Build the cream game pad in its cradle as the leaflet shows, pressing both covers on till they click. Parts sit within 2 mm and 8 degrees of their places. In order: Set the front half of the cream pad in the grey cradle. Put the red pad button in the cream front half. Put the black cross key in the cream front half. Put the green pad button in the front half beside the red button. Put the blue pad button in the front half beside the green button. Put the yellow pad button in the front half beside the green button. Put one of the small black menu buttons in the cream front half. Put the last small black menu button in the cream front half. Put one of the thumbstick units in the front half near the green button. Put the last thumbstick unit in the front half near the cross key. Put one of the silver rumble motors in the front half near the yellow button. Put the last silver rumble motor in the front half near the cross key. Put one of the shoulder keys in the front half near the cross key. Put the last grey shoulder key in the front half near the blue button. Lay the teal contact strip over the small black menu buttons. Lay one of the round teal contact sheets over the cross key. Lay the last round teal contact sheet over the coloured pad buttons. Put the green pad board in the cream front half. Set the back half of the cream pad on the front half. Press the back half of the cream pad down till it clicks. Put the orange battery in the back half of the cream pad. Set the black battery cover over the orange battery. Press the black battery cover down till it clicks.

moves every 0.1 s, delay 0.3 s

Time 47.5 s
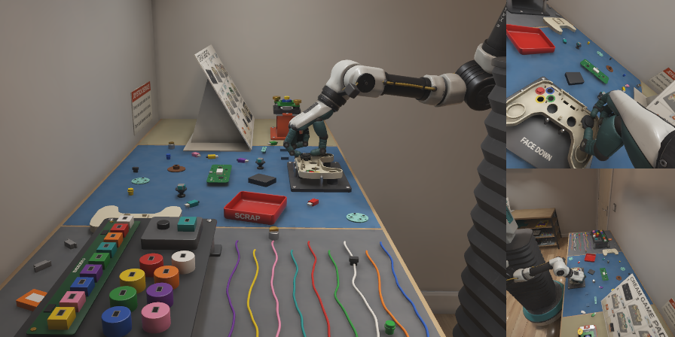C518 R533587530500600492400500493012t517527607i518564608m506544568r490541561l478540555e637543537

Ri500498499
Rt500501500i500499500
Rt500498500i500502500
Rt500496501i500504500
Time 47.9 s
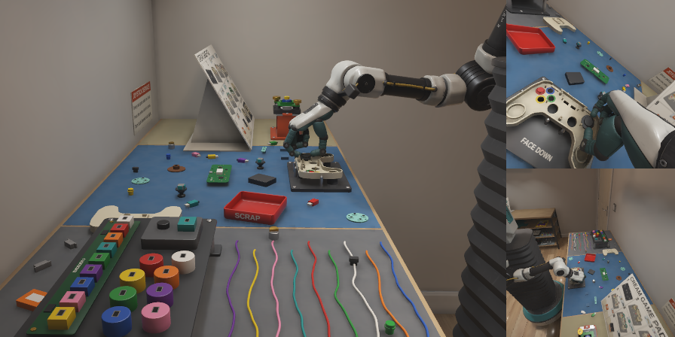C518 R533587530500600492400499493012t517527607i518564608m506544568r490541561l478540555e637543536

Rt500496500
Rt500499500
hold
hold
